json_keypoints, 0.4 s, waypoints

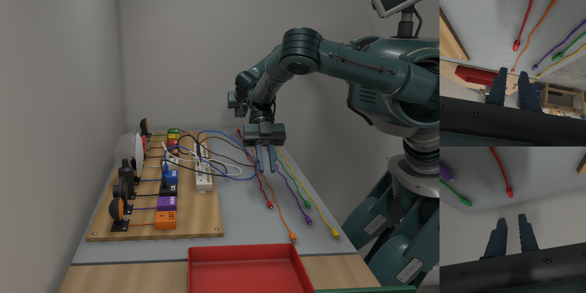R 450 -448 90, 6 -71 -71, 100 8 1, 19. L 401 153 90, -6 70 -71, -100 -9 0, 19. Base. Camera 514 1242 494, 1 -95 -30, -100 -1 0
{"right": {"points": [442.6, -363.3, 174.1, 430.7, -449.6, 89.4, 469.2, -446.5, 89.6]}, "left": {"points": [408.7, 68.6, 174.7, 382.2, 151.6, 89.9, 420.6, 154.9, 89.9]}, "base": [0.0, 0.0, 0.000]}

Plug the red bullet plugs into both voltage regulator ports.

{"right": {"points": [445.4, -399.9, 120.5, 433.4, -486.2, 35.8, 471.9, -483.1, 35.9]}, "left": {"points": [405.4, 103.6, 121.4, 378.8, 186.6, 36.7, 417.2, 189.9, 36.6]}, "base": [-0.1, 0.0, 0.000]}
